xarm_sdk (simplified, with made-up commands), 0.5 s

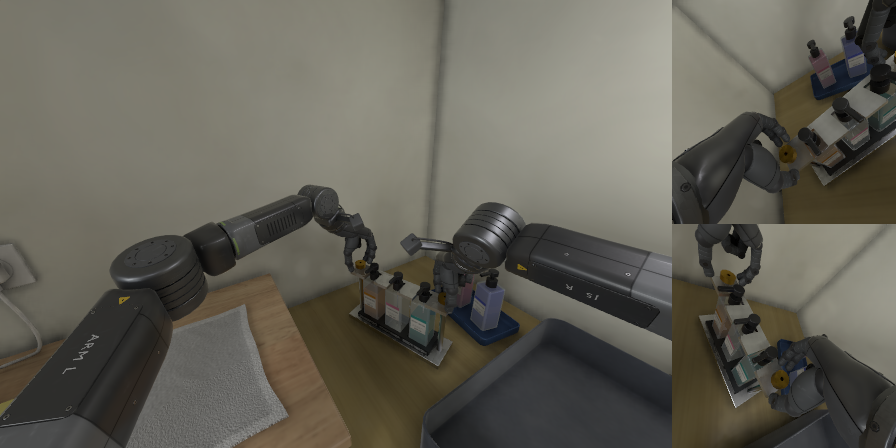R 644 40 927, 0 0 -100, 96 28 0, 44, tips 15 17 125, 23 76 126, 6 77 125, -10 40 66, -22 39 59. L 710 254 927, 0 0 -100, -91 42 0, 44, tips 15 -17 125, 24 -76 125, 6 -76 125, -10 -40 66, -22 -40 59. Base. Head 25 14. Camera 171 42 1293, 82 41 -40, 42 -90 -7
right.set_servo_cartesian([643.6, 39.6, 927.2, 179.8, 0.1, 106.1])
right.set_gripper_position(391)
right.move_thumb(15.1, 17.3, 124.7)
right.move_index(23.5, 76.4, 125.6)
right.move_middle(6.3, 76.6, 125.4)
right.move_ring(-9.8, 40.4, 66.1)
right.move_little(-21.7, 39.5, 59.3)
left.set_servo_cartesian([710.0, 253.8, 927.0, 179.8, 0.1, -114.7])
left.set_gripper_position(387)
left.move_thumb(15.2, -17.2, 124.5)
left.move_index(23.5, -75.7, 125.4)
left.move_middle(6.1, -76.1, 125.4)
left.move_ring(-9.7, -39.9, 66.3)
left.move_little(-21.7, -39.5, 59.1)
base.move(0.0, 0.0, 0.0)
head.move(25.4, 14.4)

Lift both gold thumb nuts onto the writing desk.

right.set_servo_cartesian([644.1, 39.3, 926.9, 179.9, 0.0, 106.1])
right.set_gripper_position(313)
right.move_thumb(15.1, 23.3, 124.7)
right.move_index(23.5, 70.5, 125.6)
right.move_middle(6.3, 71.6, 125.4)
right.move_ring(-9.9, 40.4, 65.5)
right.move_little(-21.5, 39.5, 58.9)
left.set_servo_cartesian([710.4, 252.1, 928.4, 179.7, 0.1, -114.7])
left.set_gripper_position(319)
left.move_thumb(15.2, -22.2, 124.5)
left.move_index(23.5, -71.3, 125.4)
left.move_middle(6.1, -71.1, 125.4)
left.move_ring(-9.7, -39.8, 66.3)
left.move_little(-21.6, -39.5, 59.2)
base.move(0.1, -0.2, 0.0)
head.move(25.2, 14.4)
